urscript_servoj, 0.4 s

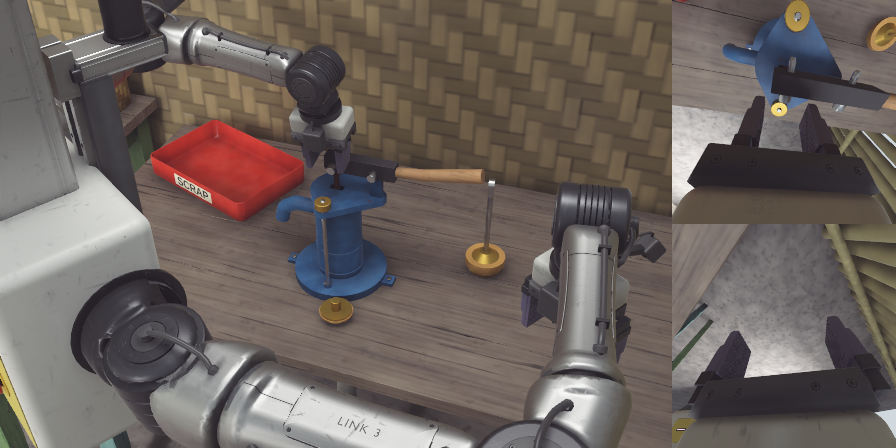R joints 103 71 -93 109 97 -97 39, 461 -401 357, 0 0 -100, 0 -100 0, 94. L joints 94 39 -96 105 83 -87 98, 535 175 281, 14 8 -99, 51 -86 0, 45. Torso joints 315. Base. Camera -156 -812 1083, 46 64 -62, 80 -60 -4
servoj([1.7938, 1.2340, -1.6210, 1.9026, 1.6918, -1.6990, 0.6737]) # right
rq_move(0) # right
servoj([1.6421, 0.6791, -1.6674, 1.8382, 1.4472, -1.5263, 1.7034]) # left
rq_move(133) # left
set_torso([0.315])
set_base([0.000, 0.000, 0.0000])

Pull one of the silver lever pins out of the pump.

servoj([1.5971, 0.6771, -1.6841, 1.8345, 1.4027, -1.4938, 1.7095]) # left
rq_move(168) # left
set_base([0.000, 0.000, -0.0002])
